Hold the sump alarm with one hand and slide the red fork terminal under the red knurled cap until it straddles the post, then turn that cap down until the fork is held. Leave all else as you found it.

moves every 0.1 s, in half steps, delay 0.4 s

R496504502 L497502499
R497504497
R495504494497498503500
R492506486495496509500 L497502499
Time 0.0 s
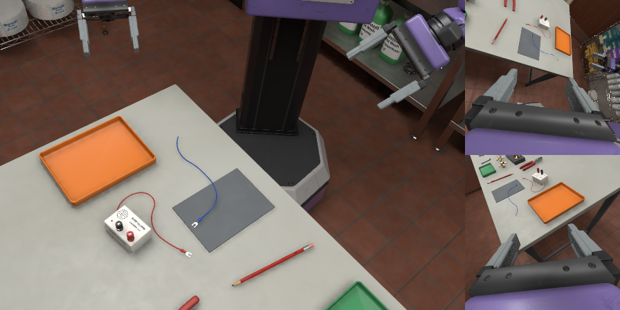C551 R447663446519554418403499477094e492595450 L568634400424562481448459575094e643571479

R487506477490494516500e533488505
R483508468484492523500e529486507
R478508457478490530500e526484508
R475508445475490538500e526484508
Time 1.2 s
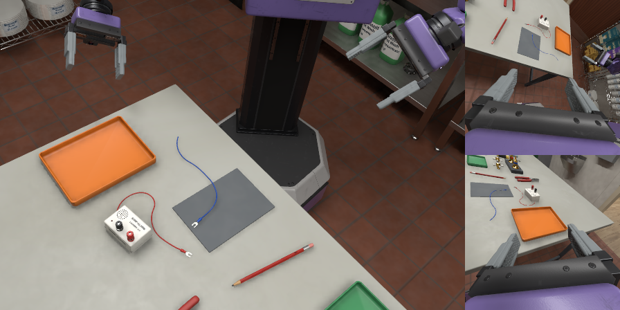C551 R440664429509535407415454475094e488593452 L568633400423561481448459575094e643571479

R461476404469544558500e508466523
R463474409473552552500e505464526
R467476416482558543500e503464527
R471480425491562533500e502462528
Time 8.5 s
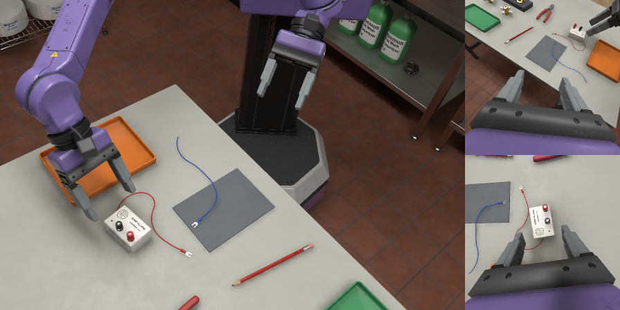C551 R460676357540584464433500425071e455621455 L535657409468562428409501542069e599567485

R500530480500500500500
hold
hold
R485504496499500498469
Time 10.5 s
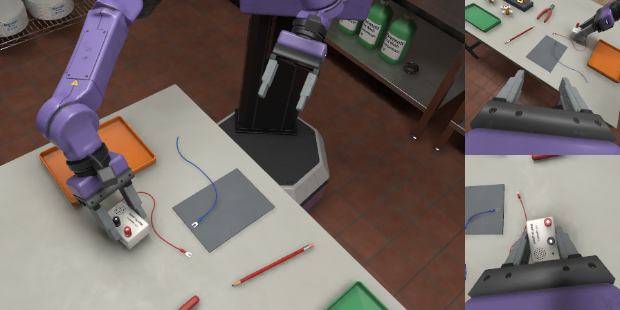C551 R467684352539585465433500426049e463627450 L536658408467562428409500542069e600567485

R584500526501550497500
R582502527502552499500
R582502527502552499500
R580502527500552500500
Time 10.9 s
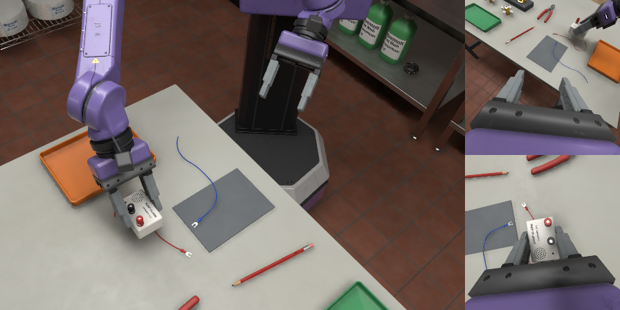C551 R475678354529585457418499443049e455615456 L536658408467562428409500542069e600567484

R579502528500552500500
R577502529500552500500
R575502530500552500500
R574500528500552500500e636426509
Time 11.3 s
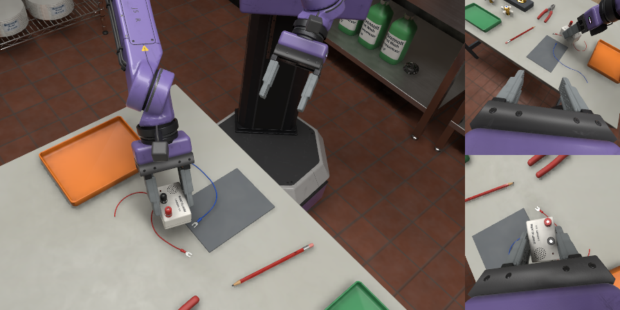C551 R488678358517585451406500467049e459602458 L536658408467562429409500542069e600567484

R573500531500552500500
R572502533500552500500
R568510535500552500500
R561520534499550498500
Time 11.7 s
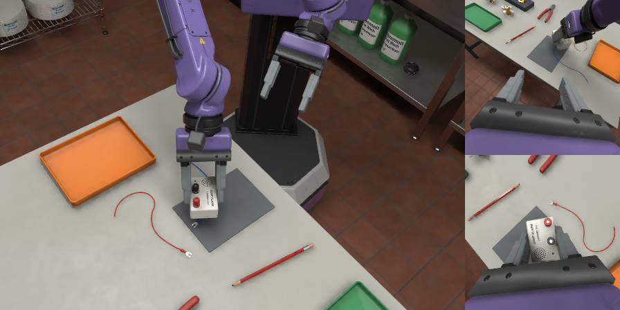C551 R502678363503585448400499494049e474590458 L537658407467562429409500542069e600567484

R541536528499542498500
R523546516499530498500
R511546506
R504536500
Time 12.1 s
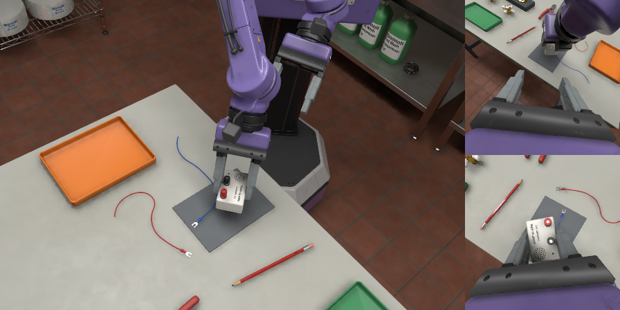C551 R515678367487585449402499522049e493582459 L538658407467562429409499542069e597567487

R500522500500502500500
hold
hold
R497502499
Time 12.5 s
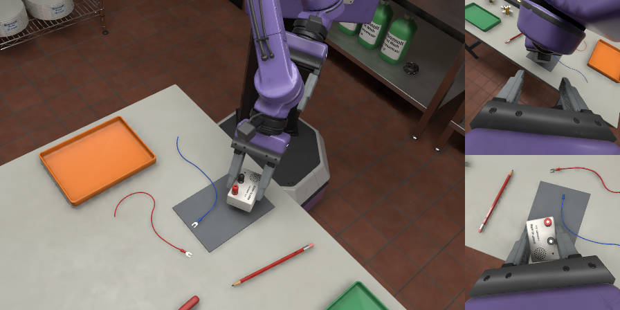C551 R520683371478585452409500540049e504584458 L536658408467562429409500542069e596568487

R499502498
hold
hold
hold
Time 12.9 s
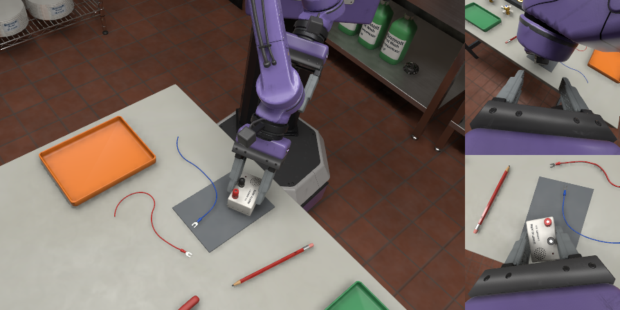C551 R520686371478585452409500541049e506585457 L536658408467562429409500542069e596568487

R494502496
R490504493
R490506493
R492508497500500500513
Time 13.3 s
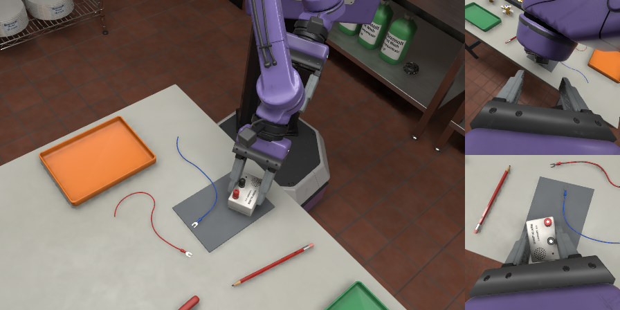C551 R520686371478585452409499541049e505586457 L536658408467562429409500542069e596568487

hold
hold
hold
hold
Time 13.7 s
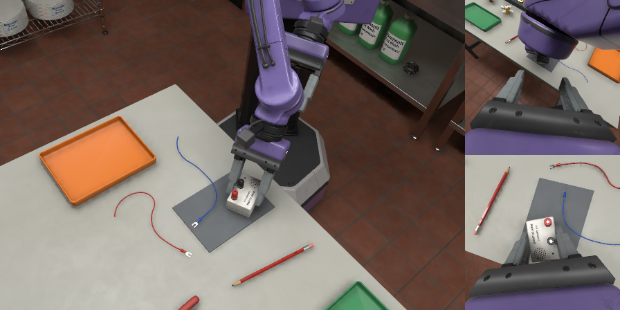C551 R520686370478585453409499541049e505586456 L536658408467562429409500542069e596568487

hold
R498490501
R499470503 L496500495
R491436500 L493504490
R478412495498496501497e486460533 L487510482e531502466
R447420471495472502500e453466528 L478522462e534518439
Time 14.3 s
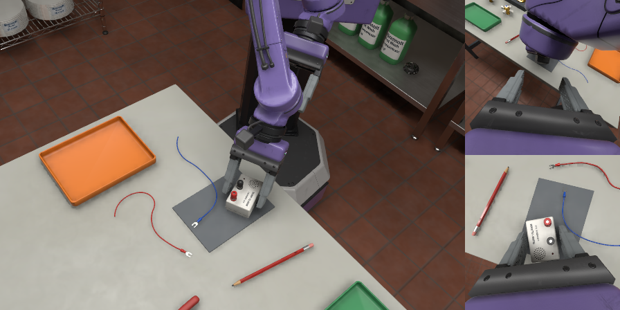C551 R519687370478585452409499541062e505586456 L536658408467562429409500542069e596568487

R422446448488444503500e414484515 L470534443e537534411
R402476428484420503500e369516502 L465544428e537550398
R396494420480408500500e332550497 L461548423e539560397
R400500424479408498500e309590500 L463548427e538564404
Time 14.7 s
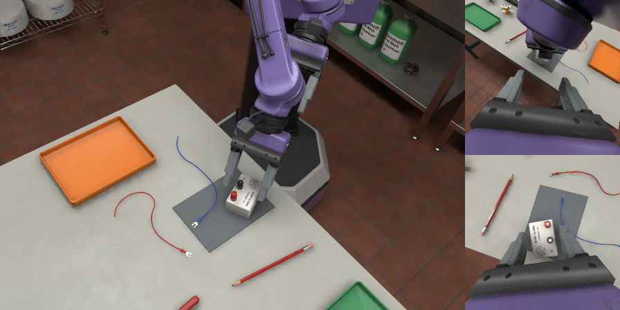C551 R519679370478585452409499541062e502582459 L536659407467562429409500542069e596568486

R407498430479414496472e309632505 L468546433e533562417
R409504436478418495460e336664506 L472546438498498501500e527560429
R412518441480422494486e382678501 L474550443e526562436
R413534449481424491495e433670493 L474554448e521562444
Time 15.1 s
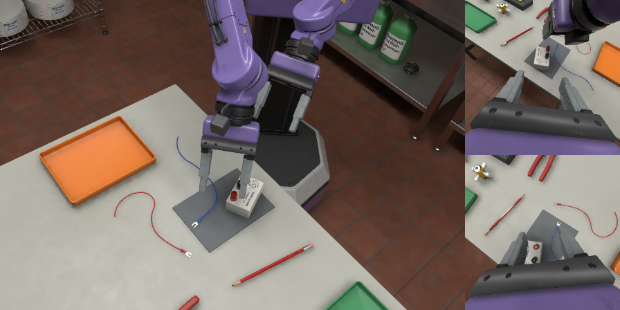C551 R506672361496581442400499507059e482583460 L532665398467562429409500542069e597576472

R434554466484430490500e477644482 L477556453e523560450
R461568482486436489500e508612474 L482552460e526556455
R486566493489450490500 L488542468e526542464
R498552496492464493500 L494530476
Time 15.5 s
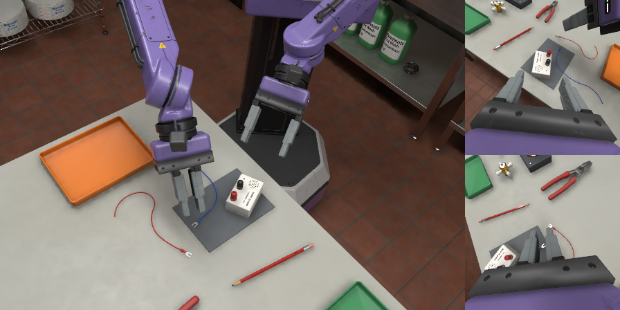C551 R494672351525575439408500461017e453607461 L527672388468562428409500541069e598587461

R505532496494478496500 L497518484
R502518495
hold
hold
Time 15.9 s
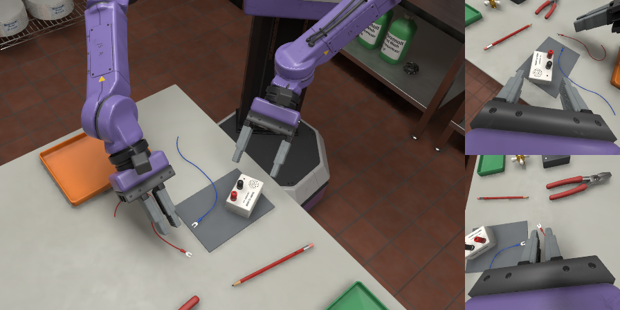C551 R486680347549569447427500432014e450628458 L524680382468562428409500541069e598597454

hold
hold
R500506491502500499500
R505508487503500501500 L493502499
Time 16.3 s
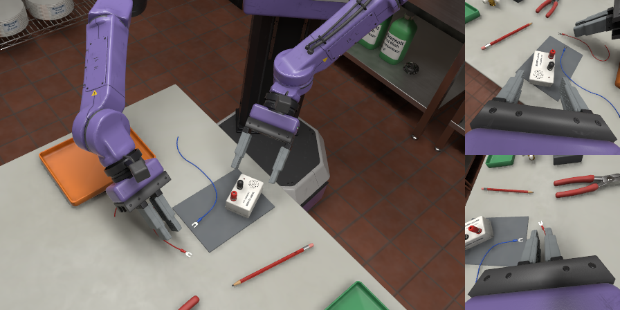C551 R487684348555567451434499425014e453632456 L524681381468561428409500541069e598600452

R511512482503498503500
R517514475504496505500
R521516473506496504500
R522518470506496504500
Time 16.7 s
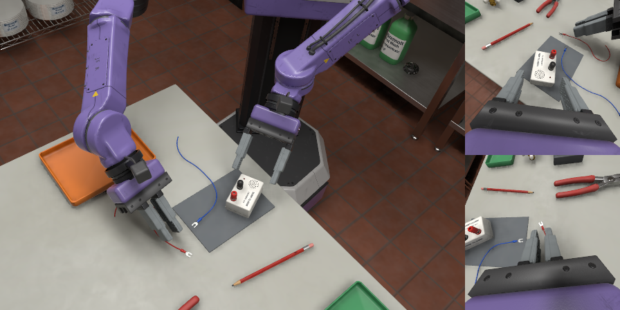C551 R487684347555567451434499425014e453632456 L524682380467561428409500541069e598599452

R517522475504496505500
R511524482504496505500
R505522487
R500518491
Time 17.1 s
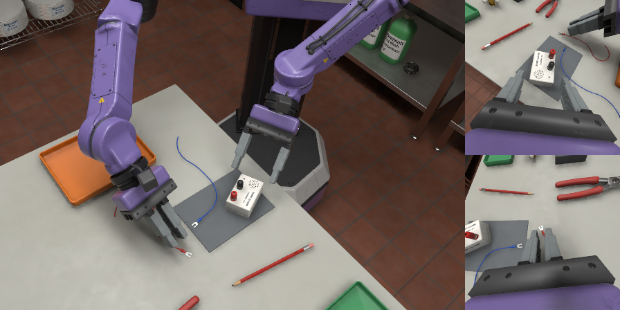C551 R490685344555569453435500424014e458633452 L524682381467561428409500541069e597599453

hold
hold
hold
R496506495500500500486
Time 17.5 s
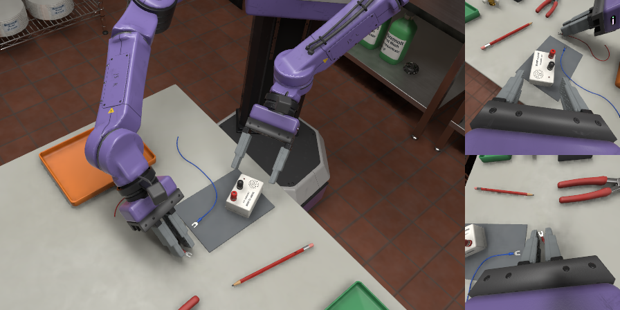C551 R493688342554571456437500423014e466636448 L524682381467561428409500541069e597599453

hold
hold
hold
hold
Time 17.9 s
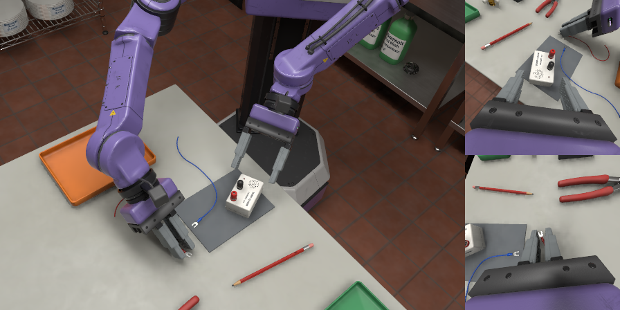C551 R493689342554572456437500423014e467636448 L524682381467561428409500541069e597599453

hold
R498500495
R498492496502498499500
R499478503502490499500
R501468513500482500500
R502470530500470500500
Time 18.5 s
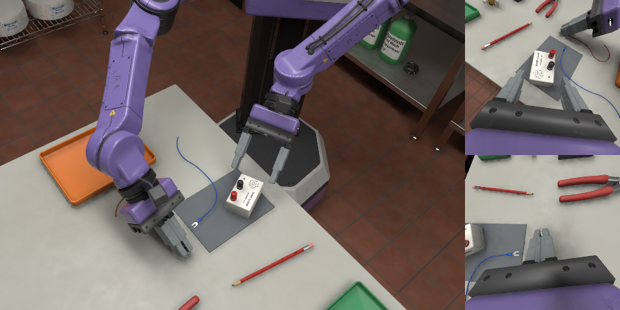C551 R493689342554572456437500423003e466636448 L524682381467561428409500541069e597600453

R505480546500462500500
R508490558502456499500
R511498563502452499500
R509500564502450499500
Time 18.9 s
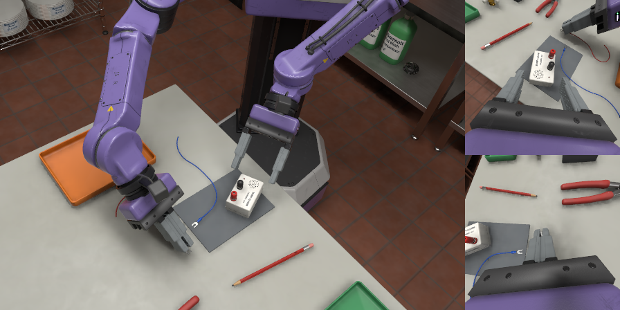C551 R493685343556572459441500419003e466635448 L524682381467561428409500541069e597600453

R510502566502450499500
R507500565501452497500
R505502566501452497500
R505508564501452497500
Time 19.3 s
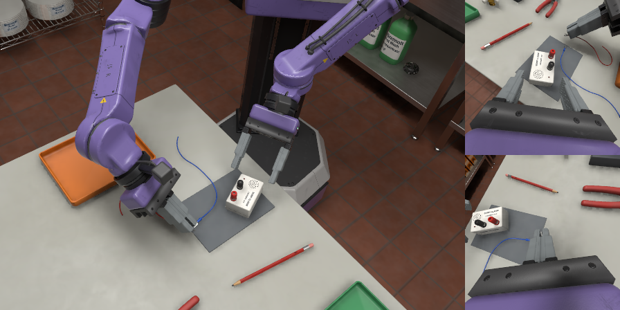C551 R495683352564572473461500408003e463633449 L524682381467561428409500541069e597599453

R505516559502452499500
R505526544500462500500
R503532525500474500500
R500530509500486500500
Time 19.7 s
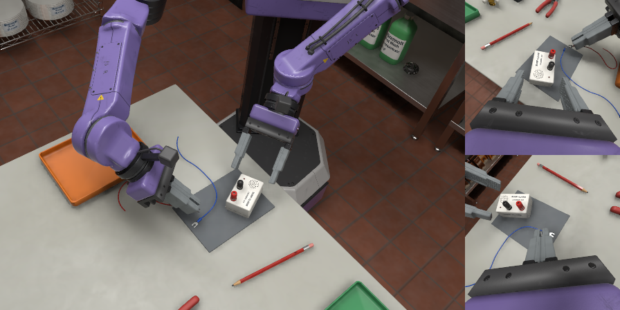C551 R496683363569572490486500401003e461632451 L524682381467561428409500541069e597599453

R498524501
R497516497
hold
hold
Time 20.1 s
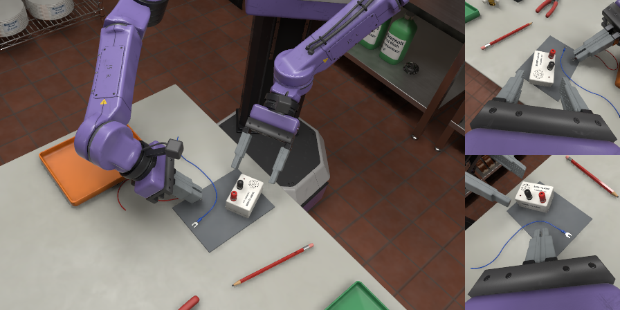C551 R497686370570572504505500400003e462633450 L524682381467561428409500541069e597599453

hold
R498504495502500499511
hold
hold
